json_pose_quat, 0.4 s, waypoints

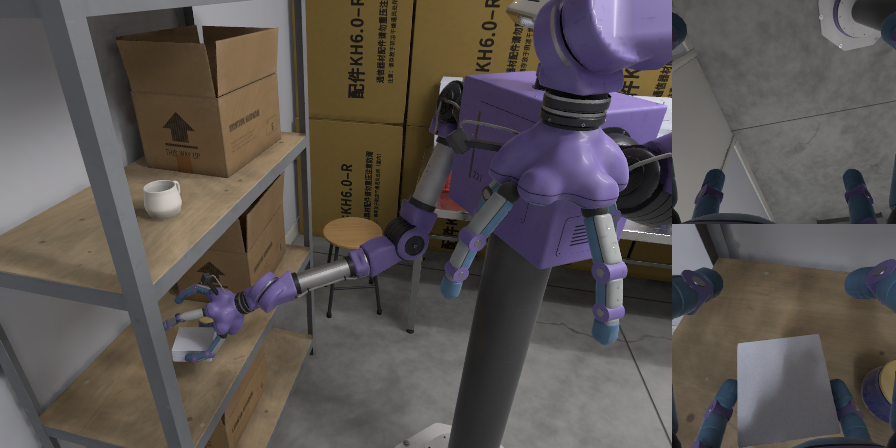R 801 -283 170, 84 -29 -46, -54 -53 -65, 139, tips 0 -79 179, 79 0 179, 0 79 179, -79 0 179. L 329 363 694, 0 0 -100, 0 -100 0, 195, tips 0 110 179, 110 0 179, 0 -110 179, -110 0 179. Camera 689 711 1001, -27 -83 -49, -95 31 0
{"right": {"position": [0.801, -0.283, 0.170], "rotation": [0.126, -0.716, 0.468, -0.503], "gripper": 0.139, "thumb": [0.000, -0.079, 0.179], "index": [0.079, 0.000, 0.179], "middle": [0.000, 0.079, 0.179], "ring": [-0.079, 0.000, 0.179]}, "left": {"position": [0.329, 0.363, 0.694], "rotation": [0.001, 1.000, 0.000, 0.000], "gripper": 0.195, "thumb": [0.000, 0.110, 0.179], "index": [0.110, 0.000, 0.179], "middle": [0.000, -0.110, 0.179], "ring": [-0.110, 0.000, 0.179]}}

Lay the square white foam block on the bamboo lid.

{"right": {"position": [0.773, -0.384, 0.201], "rotation": [0.106, -0.679, 0.514, -0.513], "gripper": 0.136, "middle": [-0.001, 0.076, 0.178], "ring": [-0.075, 0.001, 0.179]}, "left": {"rotation": [0.000, 1.000, 0.000, 0.000]}}
